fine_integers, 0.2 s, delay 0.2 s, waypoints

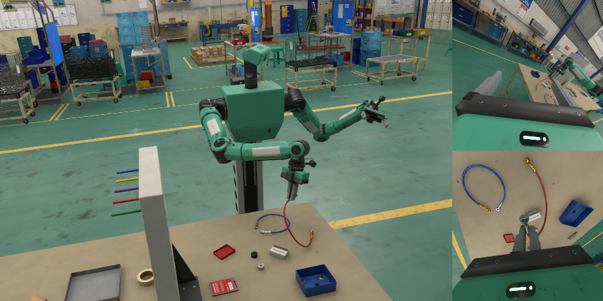R 741 -24 1010, 15 -22 -96, 87 49 2, 9. L 355 592 1140, 91 -40 -7, -35 -86 38, 110. Base. Camera 2016 -514 1813, -91 16 -39, 20 98 -7
74092,-2419,100969,14590,25008,-1749,880,35468,59228,113972,19764,-247,16961,11000,0,0,0

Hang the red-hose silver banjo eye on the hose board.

72504,-5154,109969,18662,23649,-1104,2,35431,59196,113959,19764,-256,16974,11000,-1,0,0
